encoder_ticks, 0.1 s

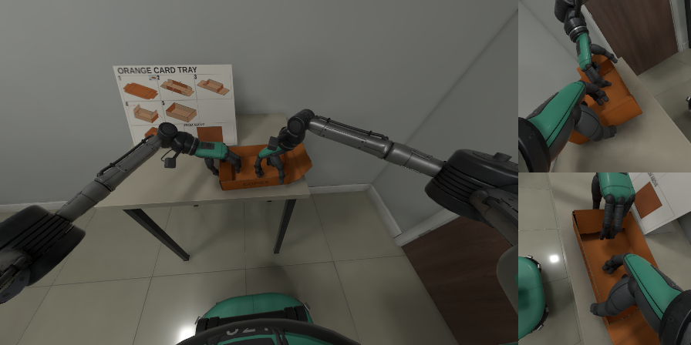R joints 72 40 -76 90 79 -66 5, 503 -92 30, -32 -8 -94, 67 69 -28, 74, tips 15 2 124, 24 92 125, 6 91 125, -10 40 66, -21 39 60. L joints 58 28 -53 66 106 -68 -72, 545 53 25, -5 -31 -95, -4 95 -31, 52, tips 14 -13 124, 24 -80 126, 7 -79 125, -10 -39 68, -22 -39 60. Torso joints 243. Camera 133 -9 491, 65 -8 -76, -10 -99 1
2871,2499,1180,3069,2949,1295,2103,74,15,2,124,24,92,125,6,91,125,-10,40,66,-21,39,60,2704,2369,1443,2796,3248,1270,1230,52,14,-13,124,24,-80,126,7,-79,125,-10,-39,68,-22,-39,60,243

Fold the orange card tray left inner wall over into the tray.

2868,2487,1171,3045,2954,1281,2096,79,15,2,124,24,91,125,5,99,127,-10,40,66,-21,39,60,2720,2327,1453,2697,3290,1196,1176,37,14,-17,125,24,-80,126,7,-80,125,-9,-39,68,-21,-39,59,242
